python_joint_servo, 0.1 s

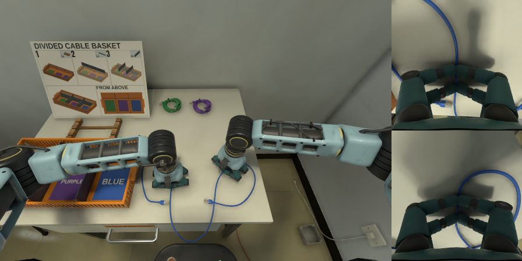R joints 72 40 -96 111 70 -78 -152, 398 -115 753, 1 0 -100, -70 -72 -1, 0, tips 19 -4 110, 19 8 110, -19 6 110, -19 -6 110. L joints 58 36 -86 117 -120 89 -5, 350 81 753, 0 0 -100, 8 -100 0, 0, tips 19 4 110, 19 -7 110, -19 -6 109, -19 6 109. Torso joints 629. Base. Head 0 52. Camera 128 0 1323, 62 0 -79, 0 -100 0
right.servo_j([1.253, 0.701, -1.678, 1.937, 1.215, -1.369, -2.652])
right.gripper.move(0.000)
right.move_thumb(0.019, -0.004, 0.110)
right.move_index(0.019, 0.008, 0.110)
right.move_middle(-0.019, 0.006, 0.110)
right.move_ring(-0.019, -0.006, 0.110)
left.servo_j([1.016, 0.634, -1.492, 2.050, -2.088, 1.549, -0.090])
left.gripper.move(0.000)
left.move_thumb(0.019, 0.004, 0.110)
left.move_index(0.019, -0.007, 0.110)
left.move_middle(-0.019, -0.006, 0.109)
left.move_ring(-0.019, 0.006, 0.109)
torso.move(0.629)
base.move(0.000, 0.000, 0.000)
head.move(-0.001, 0.902)

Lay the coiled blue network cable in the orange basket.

right.servo_j([1.250, 0.700, -1.680, 1.932, 1.215, -1.365, -2.655])
right.move_thumb(0.019, 0.005, 0.102)
right.move_index(0.019, -0.006, 0.099)
right.move_middle(-0.019, -0.007, 0.099)
right.move_ring(-0.019, 0.007, 0.099)
left.servo_j([1.014, 0.633, -1.494, 2.047, -2.089, 1.546, -0.093])
left.move_thumb(0.019, -0.005, 0.102)
left.move_index(0.019, 0.006, 0.099)
left.move_middle(-0.019, 0.006, 0.099)
left.move_ring(-0.019, -0.007, 0.099)
head.move(-0.002, 0.903)
